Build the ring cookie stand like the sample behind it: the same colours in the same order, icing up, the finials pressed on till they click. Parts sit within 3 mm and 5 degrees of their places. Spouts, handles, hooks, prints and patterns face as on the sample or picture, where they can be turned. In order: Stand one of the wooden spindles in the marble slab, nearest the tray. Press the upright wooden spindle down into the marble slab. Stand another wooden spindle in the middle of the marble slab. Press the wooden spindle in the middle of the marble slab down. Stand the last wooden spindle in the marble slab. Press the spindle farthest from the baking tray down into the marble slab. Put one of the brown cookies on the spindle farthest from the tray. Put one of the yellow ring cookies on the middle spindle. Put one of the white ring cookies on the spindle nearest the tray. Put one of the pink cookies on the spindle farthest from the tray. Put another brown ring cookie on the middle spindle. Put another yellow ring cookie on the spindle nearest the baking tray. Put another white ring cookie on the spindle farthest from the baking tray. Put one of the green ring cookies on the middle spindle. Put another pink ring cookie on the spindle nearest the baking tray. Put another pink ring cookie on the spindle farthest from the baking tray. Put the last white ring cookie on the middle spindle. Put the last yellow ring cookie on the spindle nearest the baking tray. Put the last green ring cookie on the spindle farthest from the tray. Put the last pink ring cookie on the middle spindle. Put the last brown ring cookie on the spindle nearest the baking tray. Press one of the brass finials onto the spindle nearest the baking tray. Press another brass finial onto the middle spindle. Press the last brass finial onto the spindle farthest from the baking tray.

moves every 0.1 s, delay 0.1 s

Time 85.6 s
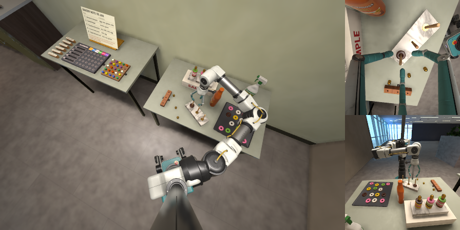C569 R555716367500600501427500432057t500465699i530517699m470517699e621658308

R566513464500514500500
R567518467500514499500
R568521469500514499500
R569523472500514499500
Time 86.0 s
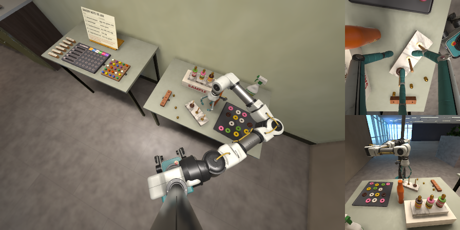C569 R575720356500600500418500443057t500465699i530517699m470517699e633655289

R570524475500514500500
R571523478500514500500
R572524481500514500500e511487455
R572524484500514500500
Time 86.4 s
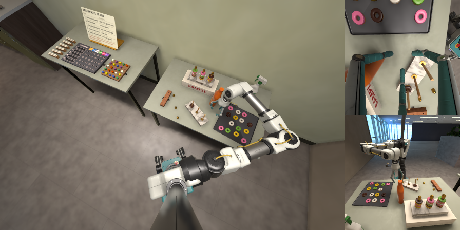C569 R596727349500600500410500456057t500465699i530517699m470517699e640649271

R573524487500514500500
R573524490500514500500
R574524493500514499500
R573523496500514499500
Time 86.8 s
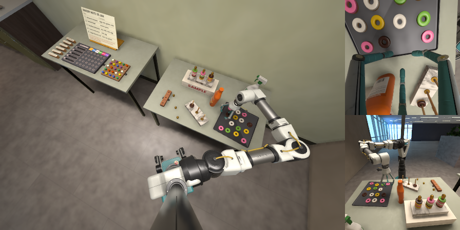C569 R617735345499600500405499469057t500465699i530517699m470517699e642646260

R571524498501513499500
R562526499501511499500
R549528500501509499500e500509507
R531528499e499509511
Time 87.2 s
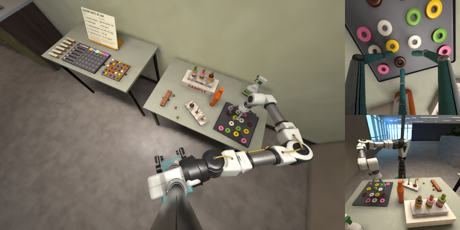C569 R639743345499600500401499483057t500465699i530517699m470517699e642645258

R516525500e499508510
R506517499e499506509
R501509499
hold
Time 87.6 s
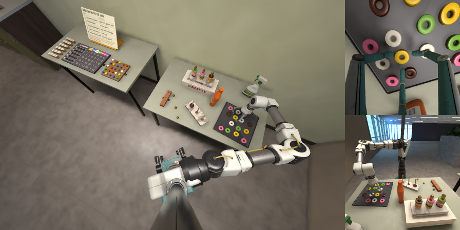C569 R647751344500600500401500488057t500465699i530517699m470517699e642647260

hold
hold
hold
R499503499t500502500i498499500m502499500
R499507500t500504500i496498500m504498500
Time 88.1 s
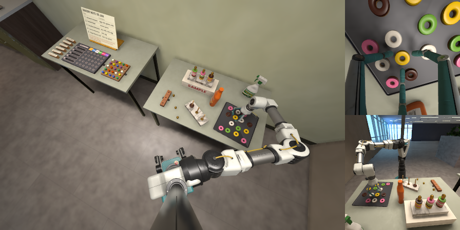C569 R647752345500600500401500488057t500465699i530517699m470517699e642647260

R499509500
R499508499t500504500i496498500m504498500
Rt500504500i496498500m504498500
Ri496497500m504498500
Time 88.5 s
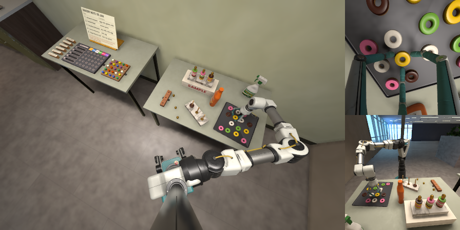C569 R647755345500600500401500488048t500469699i526515699m474515699e641648261

R499499499t500504500i496497500m504498500
R499496499i500499500m504498500
R496484499t500502500i496498499m503498499
R492470500500499500500t500505498i490495497m508495497
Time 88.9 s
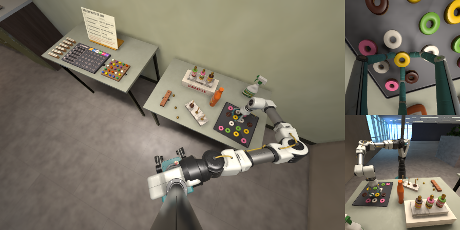C569 R647755345500600500401500488041t500473699i524513700m477514700e642648261

R478459502500497500500t500507498i488494497m510493497
R464454503500494500500
R447457505500490500500m509495498
R437460506500488500500i491494498
